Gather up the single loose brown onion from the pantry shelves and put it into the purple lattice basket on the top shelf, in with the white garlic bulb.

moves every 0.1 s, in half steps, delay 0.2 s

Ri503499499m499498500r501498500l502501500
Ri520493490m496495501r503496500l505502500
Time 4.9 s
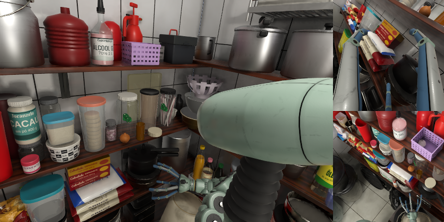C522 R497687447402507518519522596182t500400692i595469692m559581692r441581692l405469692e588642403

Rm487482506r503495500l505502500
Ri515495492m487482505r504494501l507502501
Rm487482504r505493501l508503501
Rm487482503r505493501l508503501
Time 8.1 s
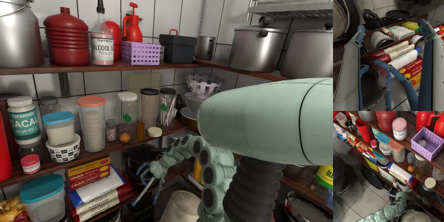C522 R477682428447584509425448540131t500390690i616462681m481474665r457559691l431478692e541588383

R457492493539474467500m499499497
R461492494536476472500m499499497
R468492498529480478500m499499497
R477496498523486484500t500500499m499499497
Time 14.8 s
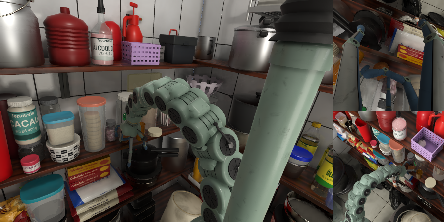C522 R453635451476589540403478491133t500389689i616462681m477469616r460556692l435479692e494538381

Rr506492500l510503500
Rr506492500l510503500
Rr506492499l510503499
Rt500499500r506492499l510503499
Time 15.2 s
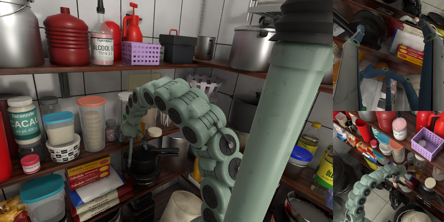C522 R453635451476589540403478491124t500389689i616462681m477469616r468545692l448483692e494538381

Rl510503499
hold
hold
R505484495
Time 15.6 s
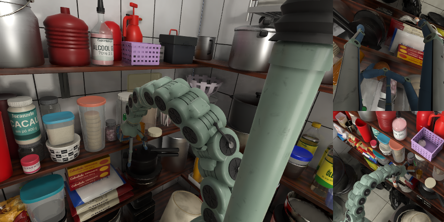C522 R454635451476589540403478491123t500388689i616462681m477469616r469542692l451484692e495538381

R511466487502500499500r506492499l507503499
R521444476504498501500
R529432468504496501500
R537416461506496500500
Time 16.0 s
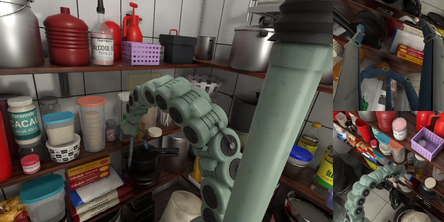C522 R455632450476588540403478491123t500388689i616462681m477469616r469542692l452484692e496536379

R546408455509496502500
R548396454513494503500
R549392456515494502500
R541388469515494502500
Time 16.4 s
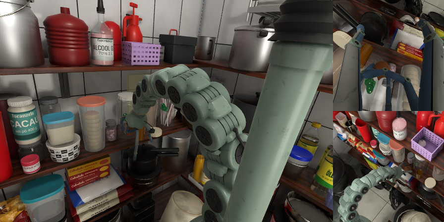C522 R462615443473586544404477487122t500388689i616462681m477469616r470542692l451484692e505525366

R534382479515494502500
R529378491515494500500
R526376495516494500500e534466454
R519372503517492502500e531468461
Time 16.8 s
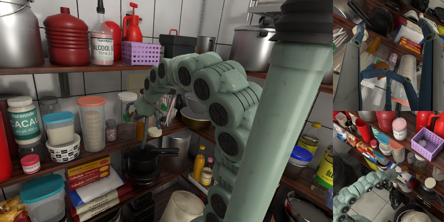C522 R470592436469579552405476480122t500388689i616462681m477469616r470541692l451484692e518514350

R519378503517492502500
R515376509517494504500
R513378511517494504500
R510374516519494503500
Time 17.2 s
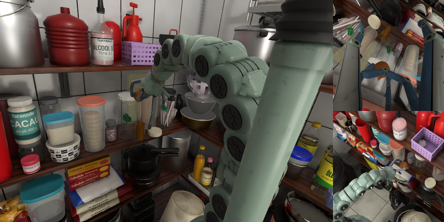C522 R474565436465572559407478472122t500388689i616462681m477469616r470541692l451484692e525507342

R509380518517494502500
R506380523517494504500
R502384531519494503500
R496392534519496503500
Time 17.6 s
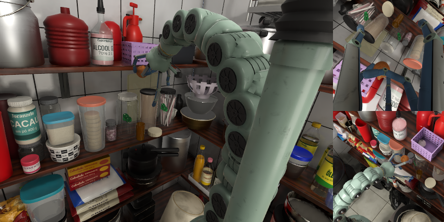C522 R477539439461564566408480465122t500388689i616462681m477469616r470541692l451484692e530502342

R492402539517496502500
R488424540515496502500
R486444543513496503500
R486462533509498502500
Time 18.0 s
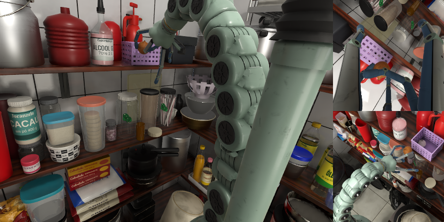C522 R476516446458556571410483460122t500388689i616462681m477469616r470541692l451484692e530500351

R488478524507498502500
R491490515
hold
hold
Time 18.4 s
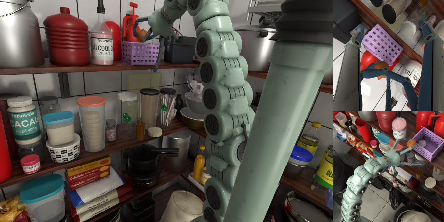C522 R473507453456551574411485457122t500388689i616462681m477469616r470541692l451484692e527501361

hold
hold
hold
R496500517502504501500
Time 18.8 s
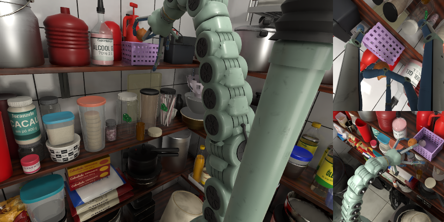C522 R473506454455550574411485457122t500388689i616462681m477469616r470541692l451484692e527501361

R493500535504506501500
R488506551504508501500
R489508554505508503500
R494518555503510503500
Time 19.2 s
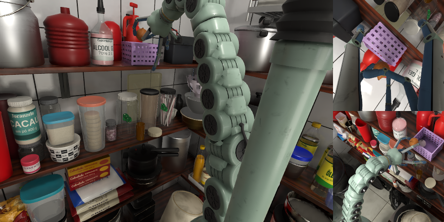C522 R472506457457549576410485458122t500388689i616462681m477469616r470541692l451484692e525503364

R498532556498510501500
R501542553496510499500
R508546546493512498500
R510548530491510496500e487526537
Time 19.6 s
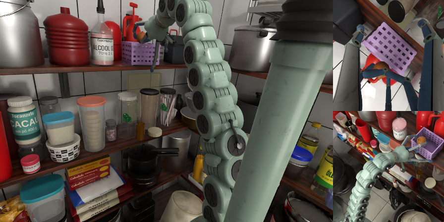C522 R471510469461548579408485464122t500388689i616462681m477469616r470541692l451484692e521507374

R509546520491508496500
R509540518493508496500
R509532512493508496500
R506526509493506496500
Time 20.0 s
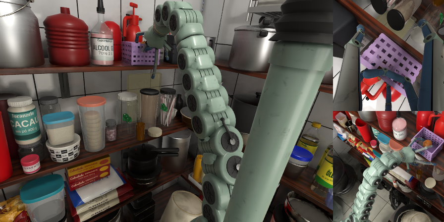C522 R473521477468554578405485472122t500388689i616462681m477469616r470541692l451484692e518512381

R504524509495504497500
R503514503498502499500
hold
hold
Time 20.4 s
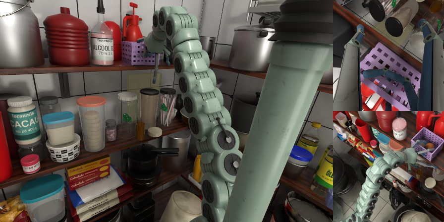C522 R475527479473558577404486477122t500388689i616462681m477469616r470541692l451484692e516515384

hold
hold
Rr494508500l490497500
hold
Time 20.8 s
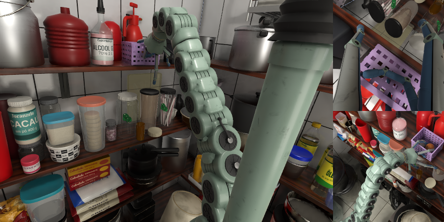C522 R475528479474558577404486477122t500388689i616462681m477469616r470541692l451484692e516514384

R501500502r494508500l490497500
Rl497499500
Rr500500499l501500500
Rr501499500l502501499
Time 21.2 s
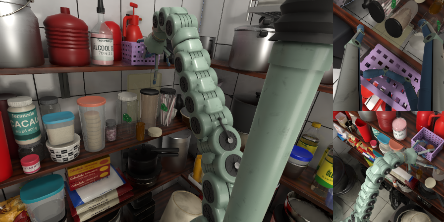C522 R475527479473558577404486477128t500388689i616462681m477469616r464549692l442481692e516514384

Rr501499500
hold
hold
hold
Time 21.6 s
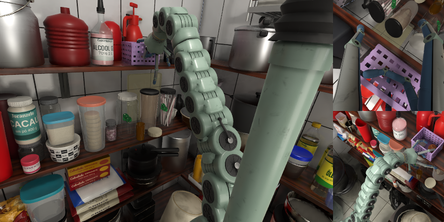C522 R475527479473558577404486477128t500389689i616462681m477469616r464549692l443481691e516514384

hold
R497490497502498501500
R494478493505496503500
R493466487507494504500
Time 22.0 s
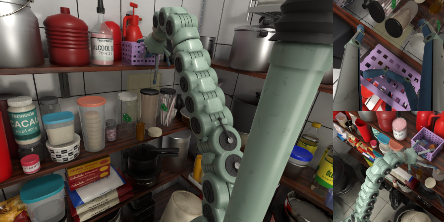C522 R475527479473558577404486477128t500388689i616462681m477469616r464549692l443481691e516514384

R490458486509492504500
R488450478512490505500
R489444468512488505500
R495440448509488504500
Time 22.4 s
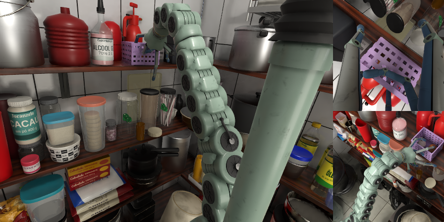C522 R473521476469554578405485473128t500388689i616462681m477469616r464549692l443481691e518512381

R503446431507486502500
R516466419502488501500
R531478411500490500500
R536488416498492499500
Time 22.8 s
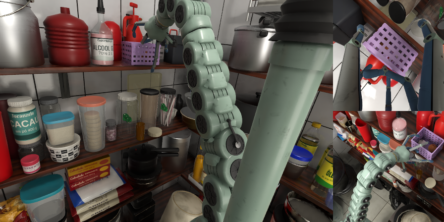C522 R472509467461547579408485463128t500388689i616462681m477469616r464549692l443481691e522506371

R533498429495494497500
R529502445495496497500
R525500452495498497500
R515498471
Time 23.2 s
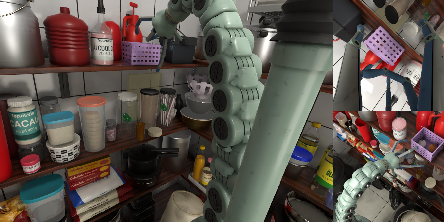C522 R478506450456548576411485458128t500388689i616462681m477469616r464549692l443481691e531499352

hold
R501502502
hold
hold
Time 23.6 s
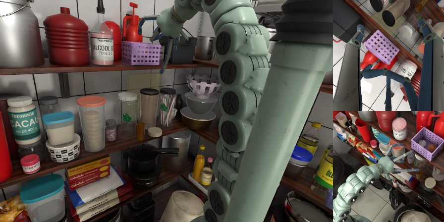C522 R481506443456549575411485457128t500388689i616462681m477469616r464549692l443481691e535498346

hold
hold
hold
hold
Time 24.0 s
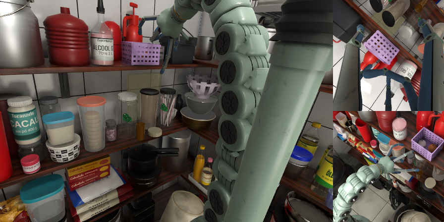C522 R482506443456550575411485457128t500388689i616462681m477469616r464549692l443481691e534498347

hold
hold
hold
hold
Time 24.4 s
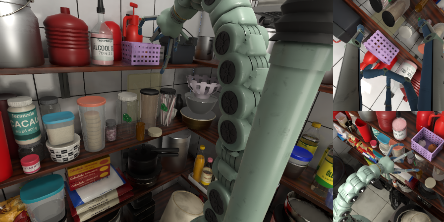C522 R482506443456550575411485457128t500388689i616462681m477469616r464549692l443481691e534498347

hold
hold
hold
hold
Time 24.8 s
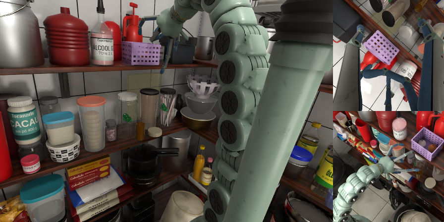C522 R482506443456550575411485457128t500388689i616462681m477469616r464549692l443481691e534498347

hold
hold
hold
hold
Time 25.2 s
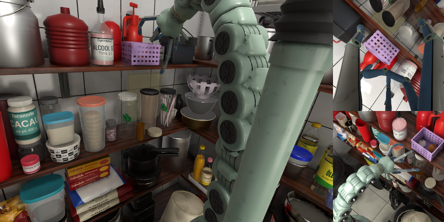C522 R482506443456550575411485457128t500388689i616462681m477469616r464549692l443481691e534498347

done
